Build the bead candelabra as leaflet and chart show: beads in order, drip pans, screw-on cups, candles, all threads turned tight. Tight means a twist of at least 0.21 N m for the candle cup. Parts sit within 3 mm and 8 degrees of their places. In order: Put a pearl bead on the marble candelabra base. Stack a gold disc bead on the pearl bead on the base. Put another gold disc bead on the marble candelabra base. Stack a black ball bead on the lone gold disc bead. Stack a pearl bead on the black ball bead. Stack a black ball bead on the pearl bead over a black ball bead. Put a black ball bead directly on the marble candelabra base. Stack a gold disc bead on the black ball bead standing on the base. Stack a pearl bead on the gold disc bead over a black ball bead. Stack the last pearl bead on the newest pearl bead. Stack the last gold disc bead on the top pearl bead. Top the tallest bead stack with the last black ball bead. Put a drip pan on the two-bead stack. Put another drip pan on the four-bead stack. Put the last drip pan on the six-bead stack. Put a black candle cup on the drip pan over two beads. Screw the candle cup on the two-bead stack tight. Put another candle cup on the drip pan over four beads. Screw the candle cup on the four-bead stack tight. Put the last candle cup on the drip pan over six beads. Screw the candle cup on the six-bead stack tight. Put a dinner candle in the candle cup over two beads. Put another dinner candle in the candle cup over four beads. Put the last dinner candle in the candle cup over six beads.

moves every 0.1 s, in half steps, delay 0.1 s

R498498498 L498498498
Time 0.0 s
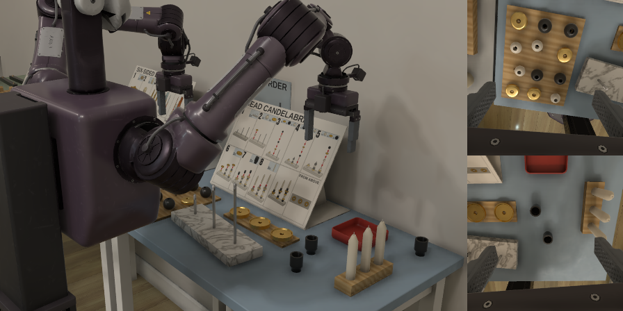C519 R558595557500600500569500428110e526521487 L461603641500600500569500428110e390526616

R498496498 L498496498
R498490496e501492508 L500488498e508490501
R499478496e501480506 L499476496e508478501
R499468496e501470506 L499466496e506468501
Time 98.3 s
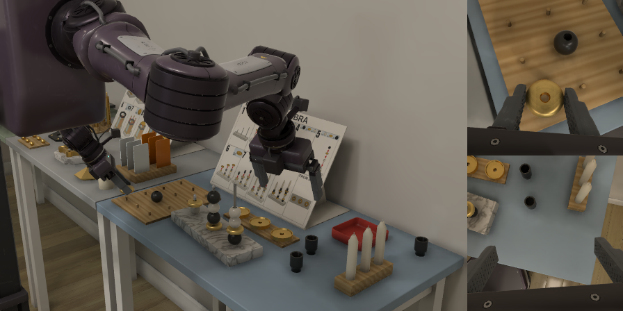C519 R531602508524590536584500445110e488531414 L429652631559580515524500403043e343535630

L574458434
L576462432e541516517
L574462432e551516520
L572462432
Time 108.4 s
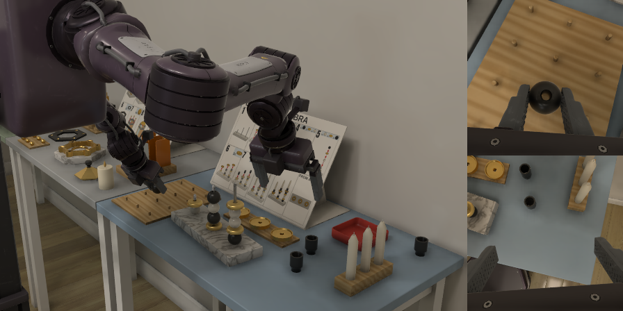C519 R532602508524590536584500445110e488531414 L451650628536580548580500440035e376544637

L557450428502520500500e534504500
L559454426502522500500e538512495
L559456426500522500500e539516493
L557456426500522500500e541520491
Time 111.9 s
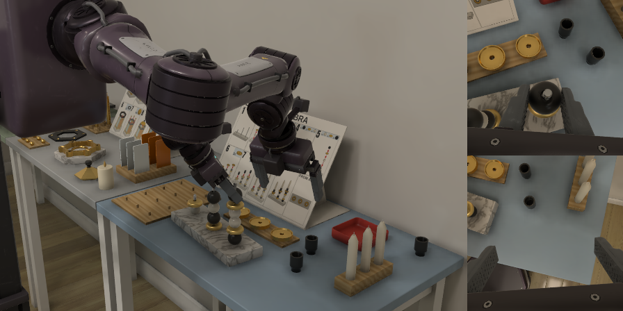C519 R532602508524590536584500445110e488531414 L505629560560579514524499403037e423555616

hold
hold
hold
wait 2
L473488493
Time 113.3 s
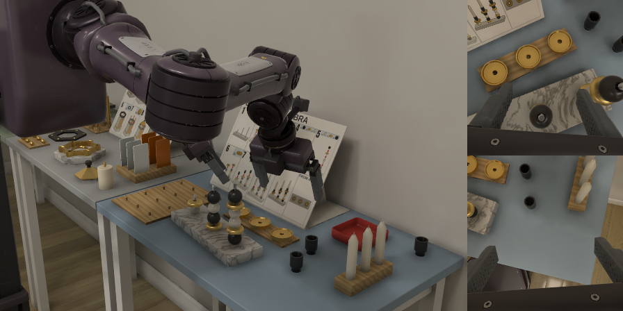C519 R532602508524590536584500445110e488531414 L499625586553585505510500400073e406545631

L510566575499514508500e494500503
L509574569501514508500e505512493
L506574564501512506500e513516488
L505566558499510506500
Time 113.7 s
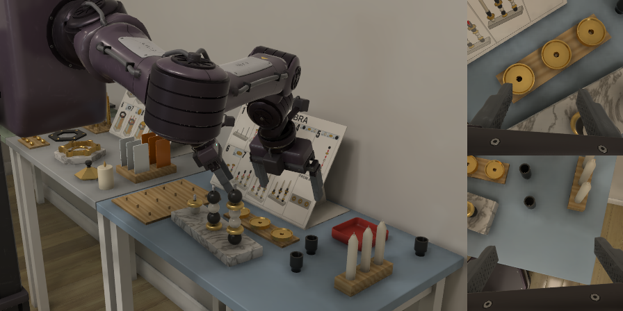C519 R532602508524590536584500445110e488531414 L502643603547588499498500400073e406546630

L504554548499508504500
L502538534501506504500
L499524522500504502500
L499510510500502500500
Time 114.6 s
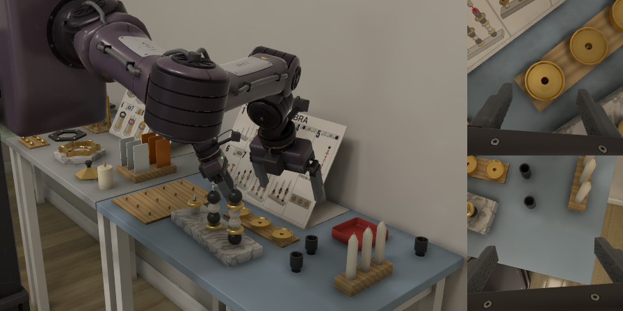C519 R532602508524590536584500445110e488531414 L503652610545589497494500400073e409550627

L516542498
L518536500
L512530498
L508520499502500500479
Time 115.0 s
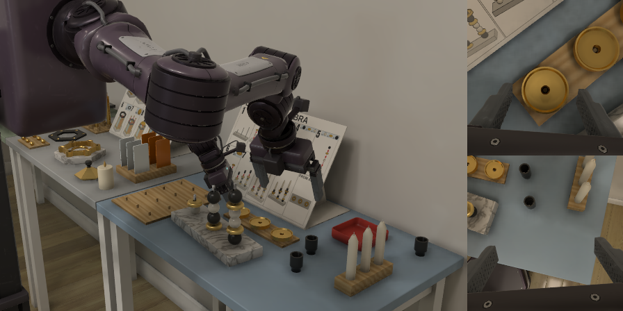C519 R532602508524590536584500445110e488531414 L507661610545589497494499400073e415556621

L504512499
L500504500
L498502500
hold
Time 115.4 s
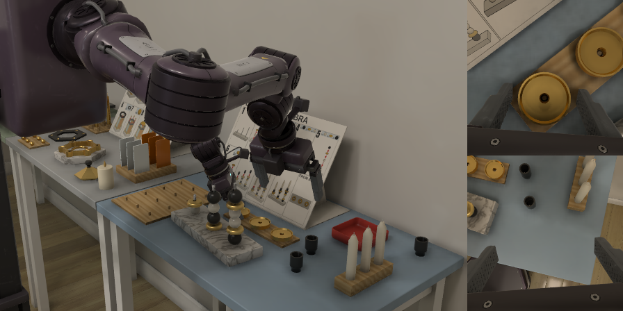C519 R532602508524590536584500445110e488531414 L509664610545589497493500400072e416557619

hold
hold
hold
L496500502500500500492
hold
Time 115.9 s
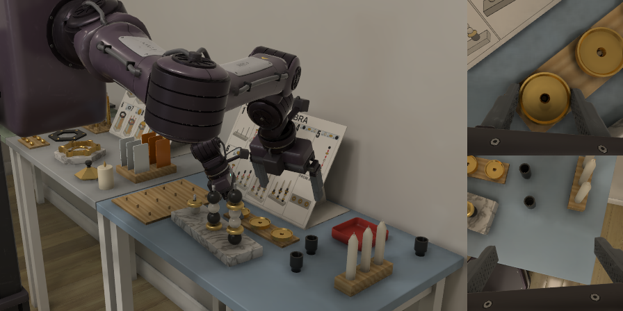C519 R532602508524590536584500445110e488531414 L509664610545589497493500400057e416557619

hold
L496476501e501484510
L492452499e491472523
L475434493e473460538
L454428486
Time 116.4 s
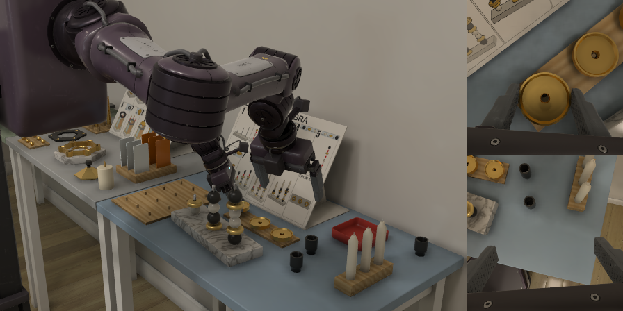C519 R532602508523590536584500445110e488531414 L506655609545589497494500400057e412551625

L435432480
L424442477
L423450478
L427454479
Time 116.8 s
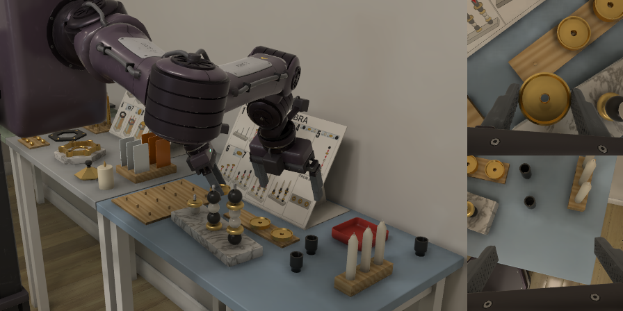C519 R532602508524590536584500445110e487531414 L491642605545589498494500400057e398544634

L435460480e450474519
L448468485
L462476489
L475484491
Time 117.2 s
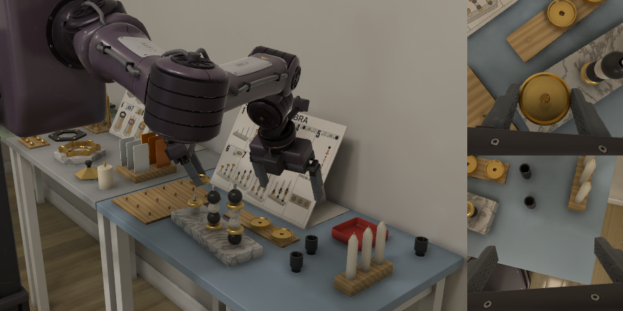C519 R532602508524590536584500445110e488531414 L479634601545589497493500400057e388540637

L486492498500498500500
L494496499
hold
hold
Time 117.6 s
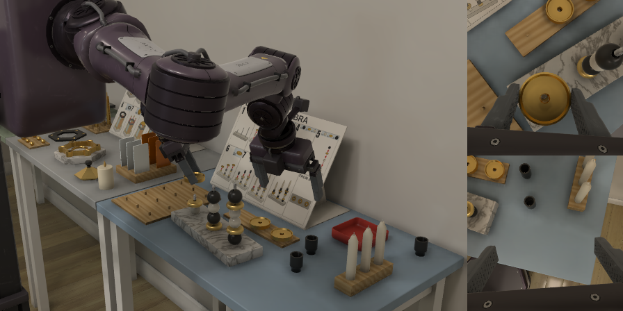C519 R532602508524590536584500445110e488531414 L478633601545589498494500400057e386539637

L498518500
L498538500
L496544499
L496538501
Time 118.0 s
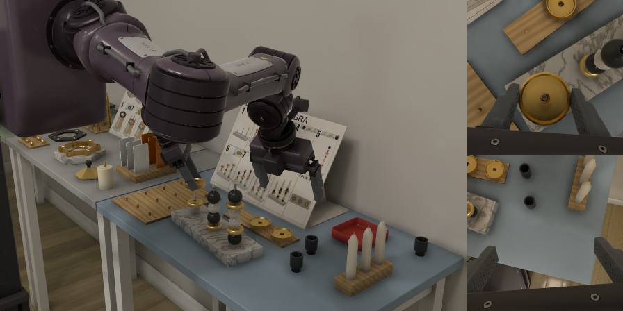C519 R532602508524590536584500445110e488531414 L478640601545589498494500400057e388543636

L496528501
L498522500e510506497
L498522498
L498522500500500498513
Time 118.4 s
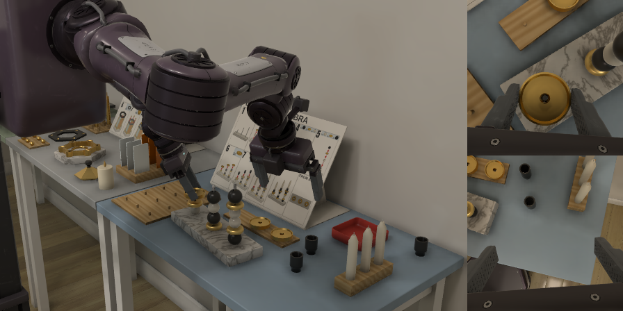C519 R532602508524590536584500445110e488531414 L478646601545589498494500400057e389545635

L496516501
L496506501
hold
hold
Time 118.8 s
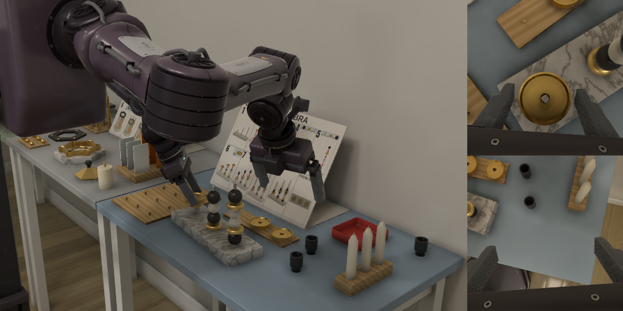C519 R532602508524590536584500445110e488531414 L478649601545589497494500400070e389547635

hold
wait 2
R495498478496494502462 L474486501
R492498457493488505500 L448470505
R489496447493484505500 L429456513500498500500
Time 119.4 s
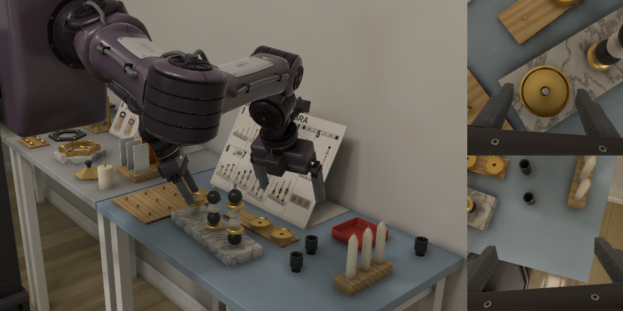C519 R532602503520592535586501449110e485532412 L473646602545589497494500400070e383544636

R489496447490484503500 L418446521500494500500
R493498459492488503500 L418442535500488500500e408456504
R495498474494492503500 L421444544500484502500e409452498
R498498488 L426446548500484502500e408456488
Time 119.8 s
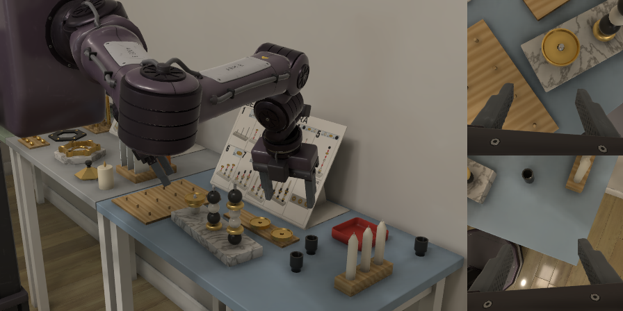C519 R530601494514594532591501458072e480534410 L455633609545589502503500400070e363535637

L429446547498484500500
L437452542498486500500
L446460533500488502500
L461470523500490502500
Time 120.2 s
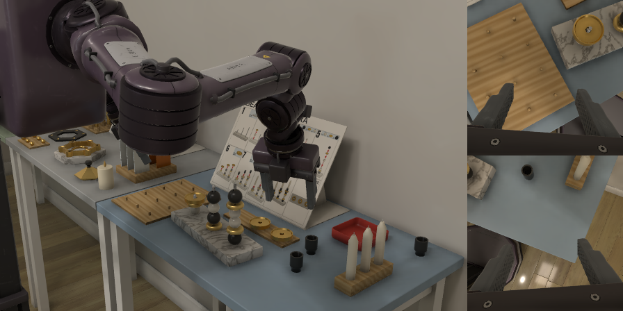C519 R530601494514594531591500458072e480533410 L441623618544590506513500401070e344528632

L474480517500494500500
L487490510
hold
hold
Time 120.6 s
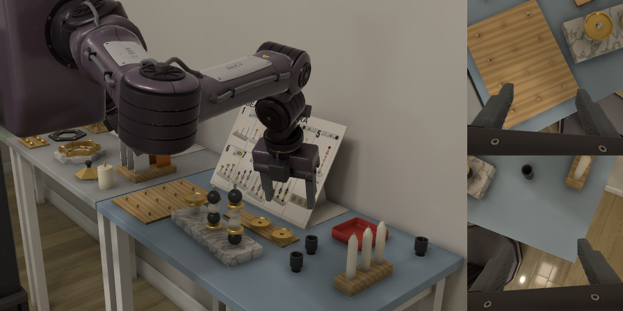C519 R530601494514594531591500458072e480533411 L438620621544590507516500401070e339526629

hold
hold
hold
hold
L498500496
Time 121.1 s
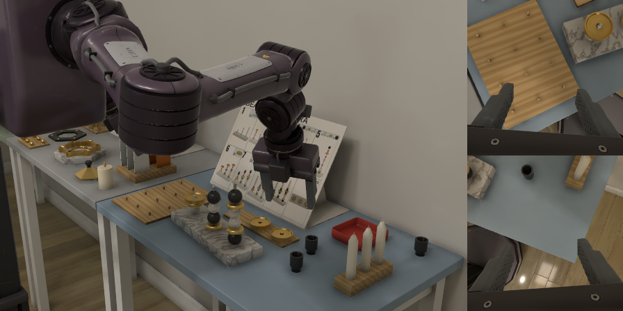C519 R530601494514594531591500458072e480533411 L438620621544590507516500401070e340526629

hold
hold
hold
R495508523500496500500
R492520549502494500500
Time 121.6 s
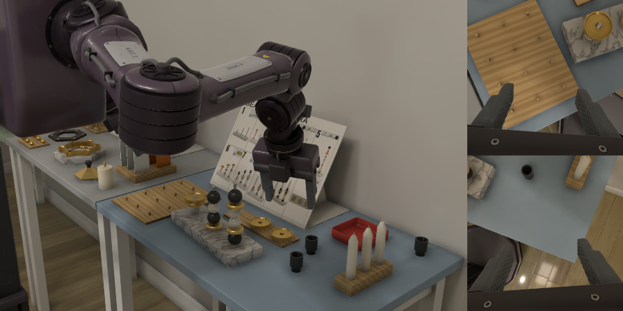C519 R530602494514594531591500458072e482532411 L438620620544590507516500401070e340526629

R491528574504492499500
R489532588504488498500
R488534594504488498500
R486534595504488499500
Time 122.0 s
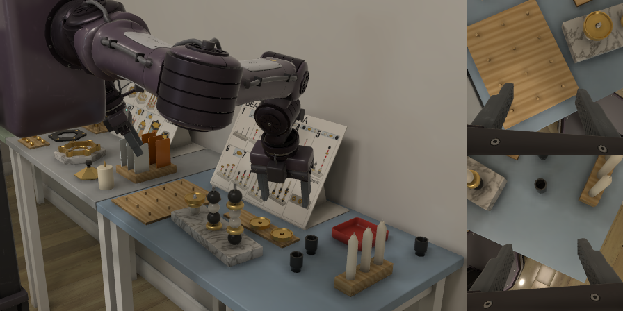C519 R528610515512593534594501466072e499524422 L438620621544590507516500401070e340526629

R488534594504488499500e580478588 Le502498500
R488534594504488499500e572494591
R484536595504488499500e561498599
R488534596506488497500e553502600
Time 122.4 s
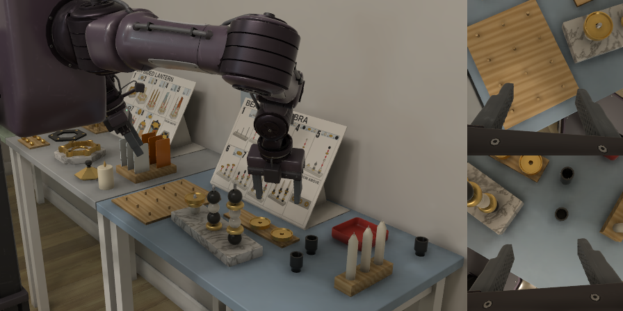C519 R527617533509593537597501474072e516521442 L438620621544590507516500401070e339526629

R488534596504486498500
R488534594504488499500
R488536592506488499500
R487540590504488499500
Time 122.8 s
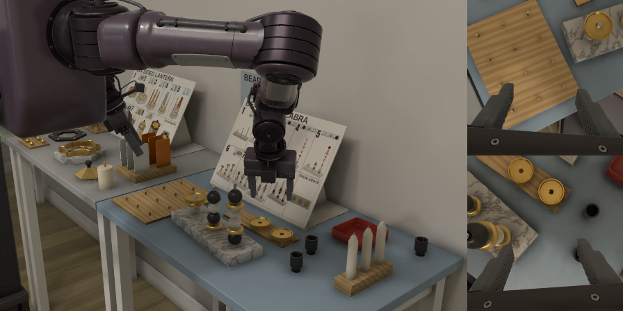C519 R524626555506591540599501483072e524525464 L438620621544590507516500401070e339526629

R489546588504488499500
R491552584504488498500e500532593
R492558576504488498500e491536590
R491560570504488499500e484544583
